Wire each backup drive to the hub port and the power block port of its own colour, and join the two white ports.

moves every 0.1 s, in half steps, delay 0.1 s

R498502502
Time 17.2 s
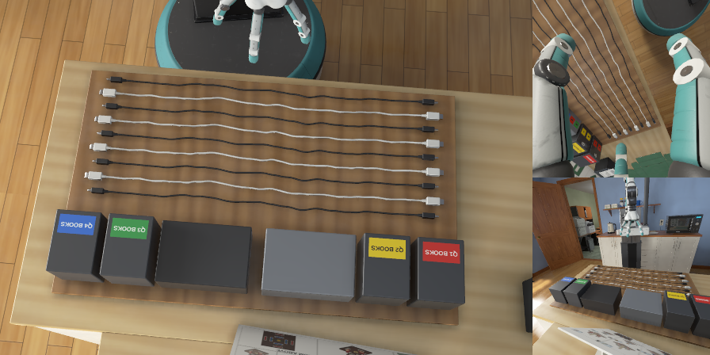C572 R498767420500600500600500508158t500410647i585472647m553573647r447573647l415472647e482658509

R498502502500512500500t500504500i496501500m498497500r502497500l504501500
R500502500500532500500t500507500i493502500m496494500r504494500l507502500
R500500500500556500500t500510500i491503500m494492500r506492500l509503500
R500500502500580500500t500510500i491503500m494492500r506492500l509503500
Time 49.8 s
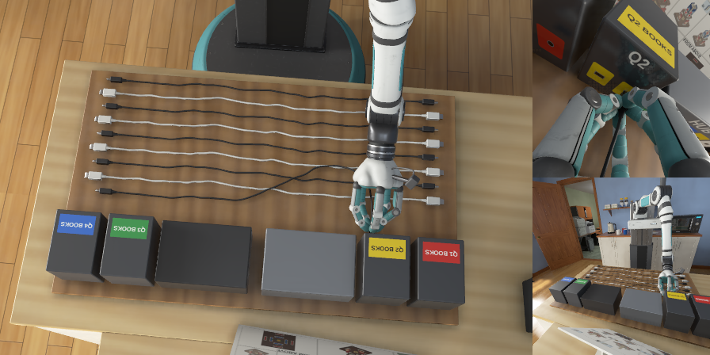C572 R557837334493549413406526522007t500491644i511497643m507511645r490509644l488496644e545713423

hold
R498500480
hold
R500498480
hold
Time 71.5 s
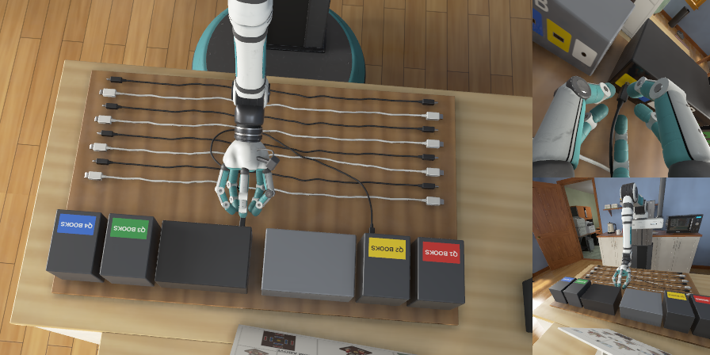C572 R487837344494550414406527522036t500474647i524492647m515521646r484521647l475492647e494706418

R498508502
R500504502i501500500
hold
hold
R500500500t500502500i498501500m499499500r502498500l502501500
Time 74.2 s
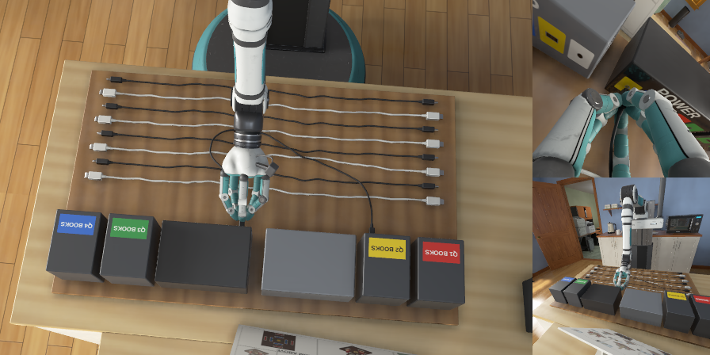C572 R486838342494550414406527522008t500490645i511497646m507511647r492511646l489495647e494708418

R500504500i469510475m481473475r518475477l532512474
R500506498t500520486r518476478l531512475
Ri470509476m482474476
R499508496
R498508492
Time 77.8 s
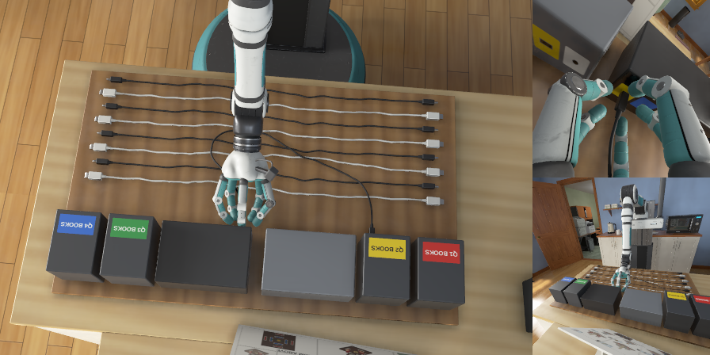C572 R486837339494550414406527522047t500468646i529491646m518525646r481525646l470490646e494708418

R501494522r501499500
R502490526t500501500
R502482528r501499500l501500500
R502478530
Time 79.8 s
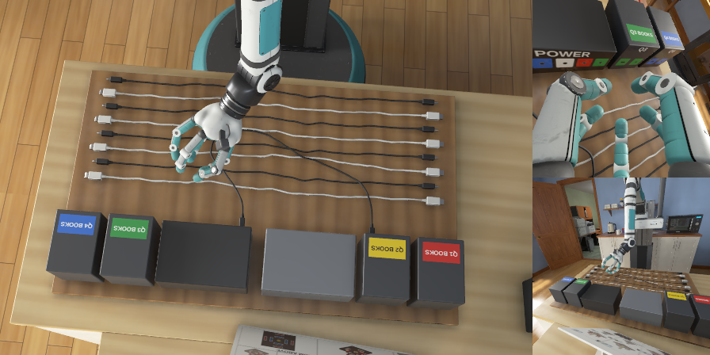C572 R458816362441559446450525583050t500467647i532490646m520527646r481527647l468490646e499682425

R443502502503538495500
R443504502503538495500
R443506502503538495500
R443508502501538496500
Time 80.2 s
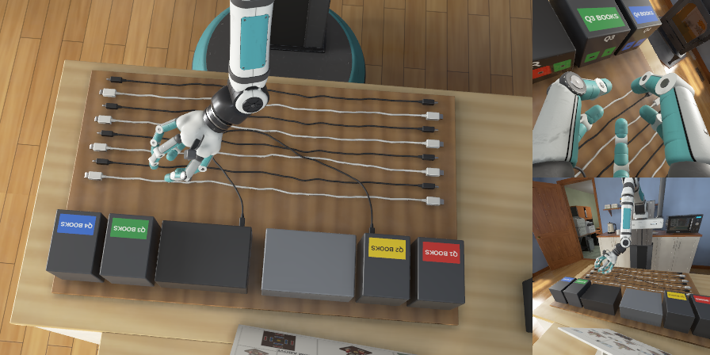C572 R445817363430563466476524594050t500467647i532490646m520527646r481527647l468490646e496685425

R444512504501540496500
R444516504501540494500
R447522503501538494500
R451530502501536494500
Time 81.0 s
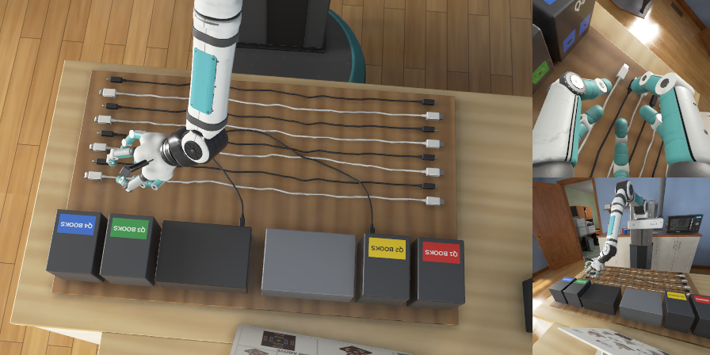C572 R423827365428569504527522594050t500467647i532490646m520527646r481527647l468490646e485703421

R488518503
hold
hold
hold
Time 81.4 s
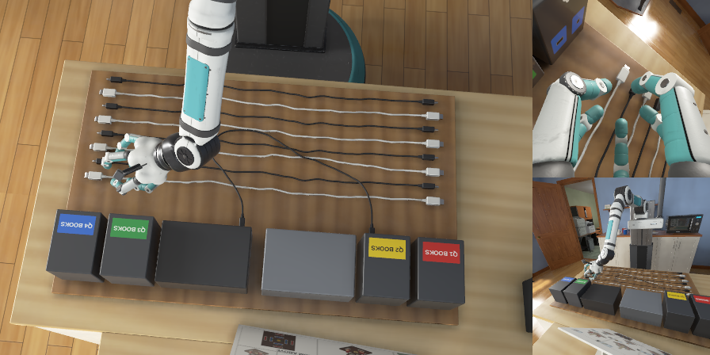C572 R420831365428569506528522593050t500467647i532490646m520527646r481527647l469490646e483708420

R484504501
R466508503498500498500
R448514507
R438516507
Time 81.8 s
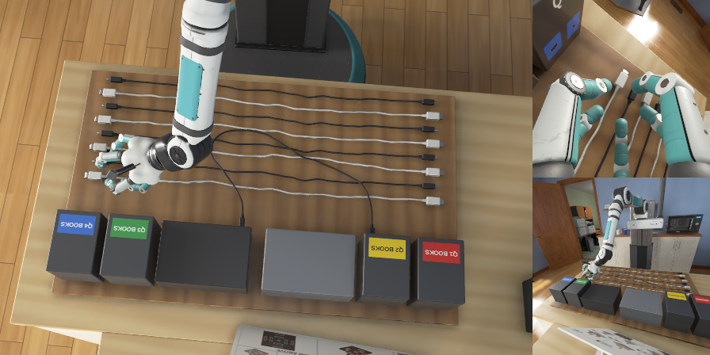C572 R416832365428570505529523593050t500467647i532490646m520527646r481527647l468490646e481709421

R440520507
R448524505
R462532506
R478534505
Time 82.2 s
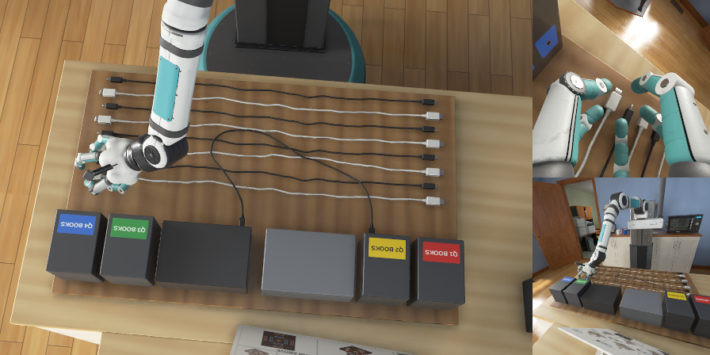C572 R405836366428570505529522593050t500467647i532490646m520527646r481527647l469490646e475715422

R488530503
R494522501
R498512502
hold
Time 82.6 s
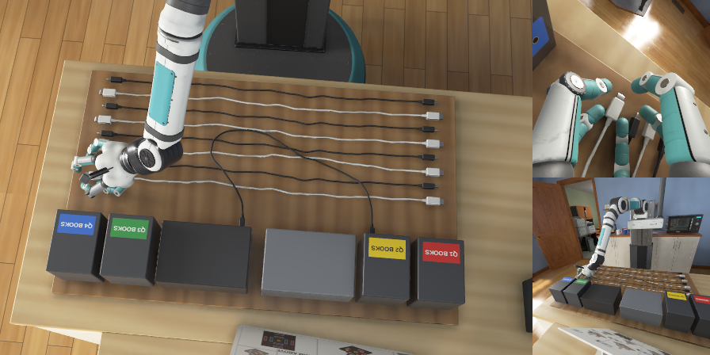C572 R401842366428570505528523593049t500467647i532490646m520527646r483526646l471490645e473721423

Rr496501501l496500501
Rr495502502l495501502
hold
R499502504r494502502l494501502
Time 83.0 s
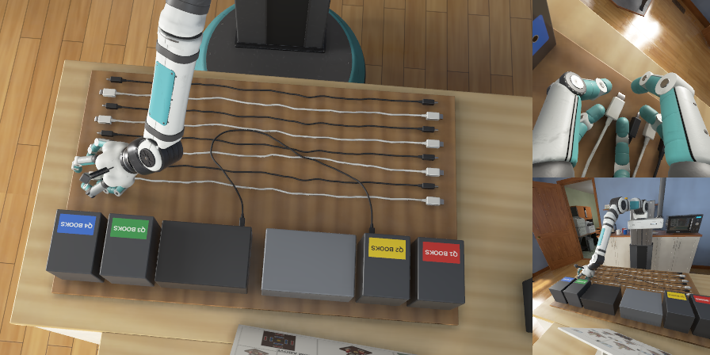C572 R401842366429570505528523593049t500467647i532490646m520527646r484525646l472489645e473721423

R499500504r493503502l494501502
R499502504l494501502
R501506504
R501510504
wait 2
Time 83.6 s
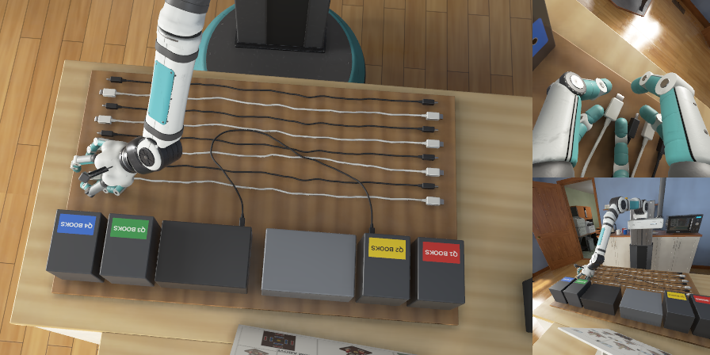C572 R401842366428570505528523593050t500467647i532490646m520527646r482526646l470490646e473720423

R501514506t500503500i499500500m499499500r498500501l499501501
R501518506t500506499i495501500m497496500r501497500l504502500
R499520504t500509500i492503500m495494500r503494501l506503500
R497518505t500510500i490503500m494492500r503493501l507505501
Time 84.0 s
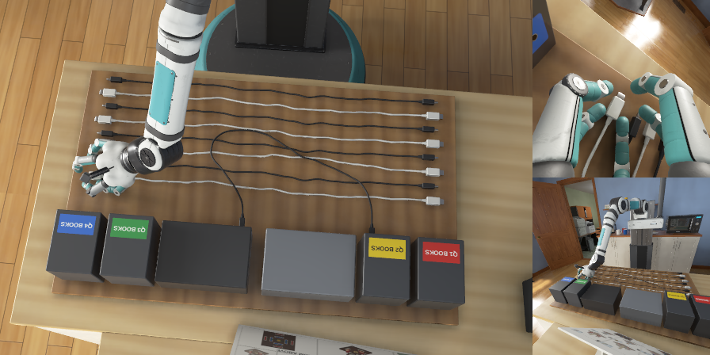C572 R402843366429570505528523593042t500471646i530490647m518525646r486523645l475489645e473721423

R499516504t500510500i489504500m493491500r503492501l507505501
R499514504t500505500i495502500m496494500r495502501l495501501
Rt500503500i495502500m497496500
Rt500501499i498501499m499498499r497497500l500504500
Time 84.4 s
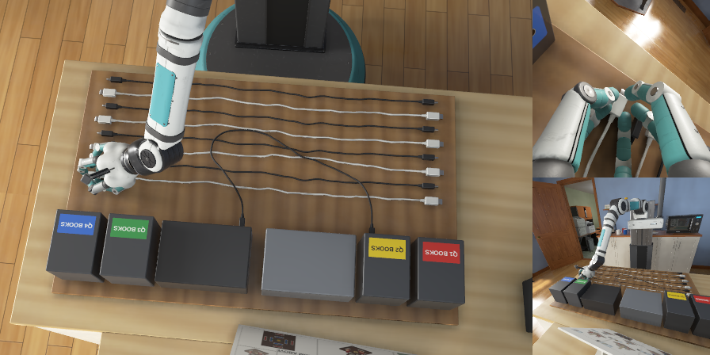C572 R401844366429570505529523593024t500481647i520494647m512517647r492519645l482490645e473722423

Rt500504498i493502497m497495497r501492499l506506499
Rt500507496i490503494m494492494r504488496l511508496
Rt500508496i489503493m493491494r504487494l511509494
Ri492502495m495494496l509509494
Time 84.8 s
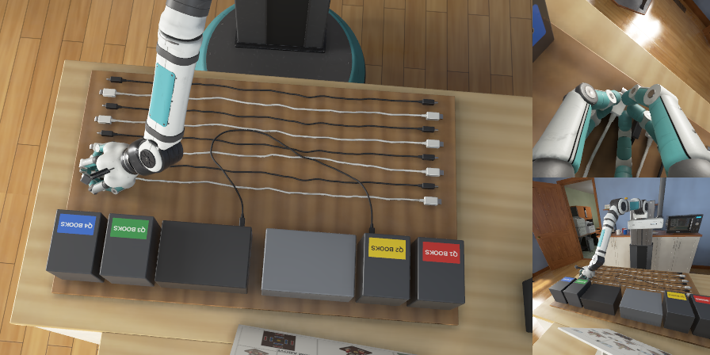C572 R401844367429570505529523593014t500486644i512496643m508511643r495517645l486489645e473723423

Rt500501500i500500501m500501500r498492498l503508497
Rt500496502i505499503m504505503r495496500l498506500
R498500502
R500490502r495496500
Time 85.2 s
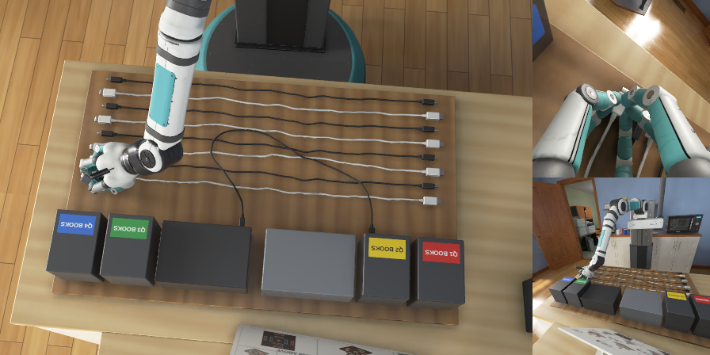C572 R401844367429570505529523593013t500487644i512496643m508510642r495517645l486489645e473723423

R500476502500498500500t500502499i497501498m498497498r499491497l505508497
R502462502500486500500t500506497i492502496m494493496r503487494l511509494
R503456505500474500500i492502496m495493496
R506460507500468498500i495502497m497496497
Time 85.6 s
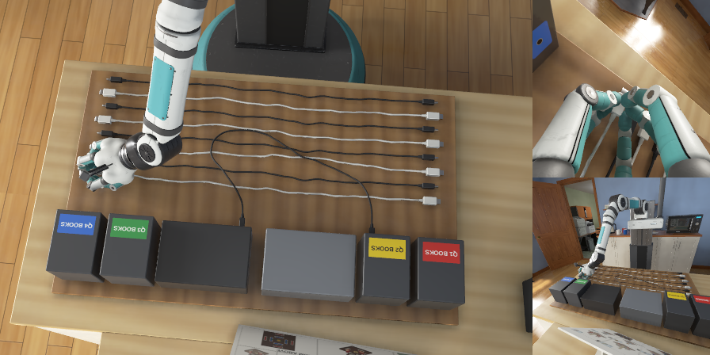C572 R401839367428570500522523595012t500488643i510496642m507510642r495517645l486490645e472717423

R506466507500466498500t500499500i501500500m501501500r498492497l503507497
R506468507500464498500t500496502i506498503m504505503r495496500l498506500
R510468508500462498500
R510468508500462498500i504499502
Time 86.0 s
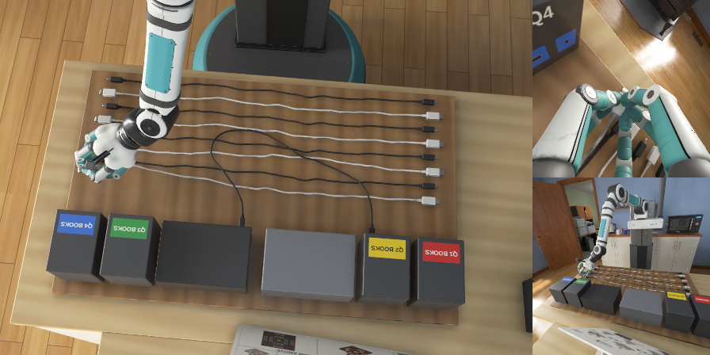C572 R403831367432571481497523597016t500486644i513496643m508512643r494518645l484490645e470702427

R510470508500464498500t500503498i497501498m498497498r501490496l506507496
R512470508502464498500t500506496i491503495m495493495r504487493l511508493
R514472507502462498500t500506497
R516472507500462498500i495502497
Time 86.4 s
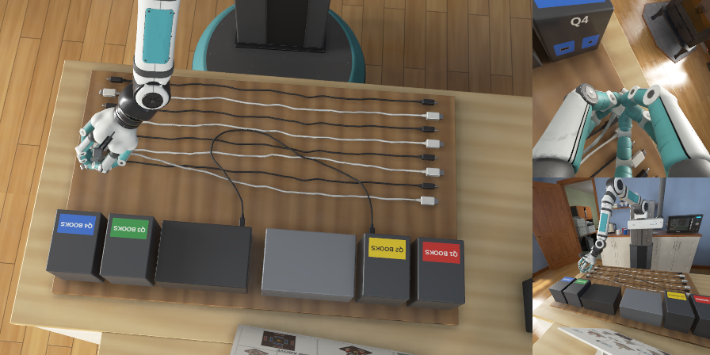C572 R406824368440572464471522593012t500488643i511496642m507510642r495517644l486489644e468691432

R518476508500462498500t500495502i505498502m504505503r495496500l499506500
R524478505502462498500t500495502
R526482505502462500500t500496502i504499502
R529486504502462500500t500501500i499500500m500499500r499493498l503507498
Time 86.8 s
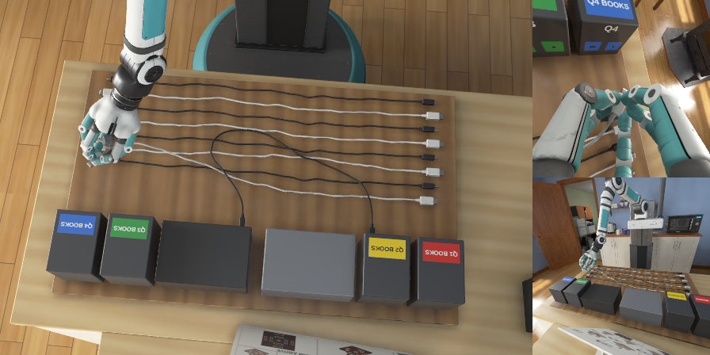C572 R410819369453573450447522582018t500485644i514495643m509513644r492518645l484490646e465683437

R529490504502462498500t500505498i494502497m496494497r503488495l509508495
R531494502500462498500t500506497i492503496m495493496r504487494l511509494
R533498501500462498500
R533500501502462498500t500499500i500500501m500501500r499492497l504507497
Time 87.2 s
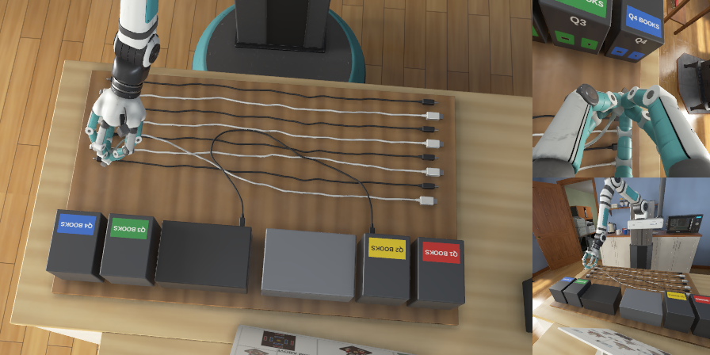C572 R417817369469573440427522564011t500489643i510497642m507509642r495517645l486490645e463679441

R533502501502462500500t500495502i505498503m503505503r495496500l498506500
R533506499502462500500t500496502
R534508497502462498500
R541514489502470500500t500503499i497501498m498497498r501490496l506507496
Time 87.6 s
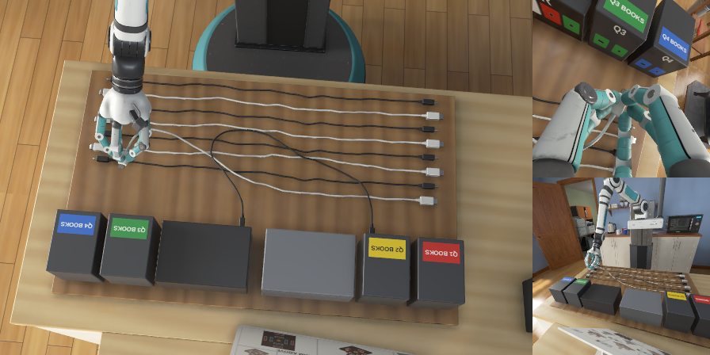C572 R425817368487575435412522543018t500485645i514495644m509513644r492518646l483490646e461679444

R545522480500482500500t500506497i492503495m495492495r504487493l511508493
R541534465500490500500
R531544453m497496497
R519550447t500496502i505498503m504505503r495496501l499506500
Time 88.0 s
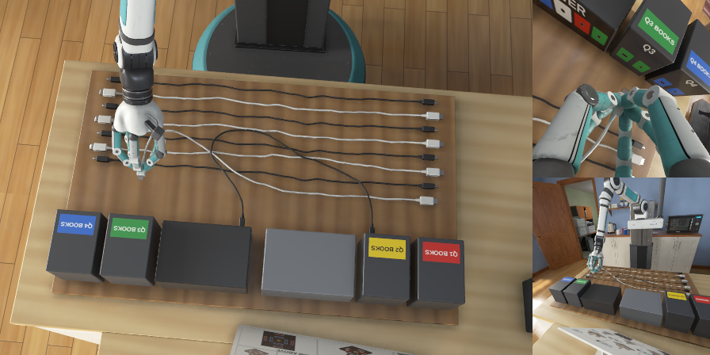C572 R433823363495575434408522531011t500489643i510497642m506509642r495517644l486489644e461683440

R509548447
R502542453r496496500
R500536461t500501500i500500499m500499500r499493498l503506498
R500526473t500505497i494502496m496494496r503488494l509508494
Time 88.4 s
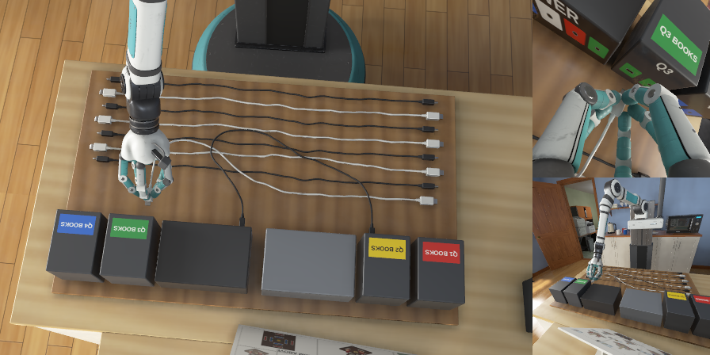C572 R435832351495575434408522531019t500485645i515495645m510514644r492519646l483490646e463694433

R499518484t500506497i492503495m495493495r504487493l511508493
R498508492t500504498l510508494
Rt500499501i500500501m500501501r498492498l504507498
Rt500495502i505498503m504505503r495496500l499506500
